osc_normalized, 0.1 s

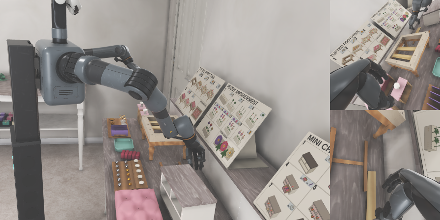R 561 -397 86, -8 -45 -89, 87 41 -29, 50, tips 17 14 123, 27 80 125, 6 80 124, -13 40 67. L 544 298 305, 0 -1 -100, -70 72 0, 42, tips 17 -17 123, 26 -76 125, 6 -76 124, -13 -41 66. Base. Camera -179 -1384 759, 47 83 -32, 88 -47 8

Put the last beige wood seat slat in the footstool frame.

[-0.005, 0.008, 0.000, 0.041, -0.026, -0.090, -0.04, 0.000, 0.000, 0.000, 0.000, 0.000, 0.000, 0.000, 0.000, 0.000, 0.000, 0.000, 0.000, 0.000, 0.000, 0.000, 0.000, 0.000, 0.000, 0.13, 0.000, 0.000, 0.000, 0.000, 0.000, 0.000, 0.000, 0.000, 0.000, 0.000, 0.000, 0.000, 0.000, 0.000, 0.000]
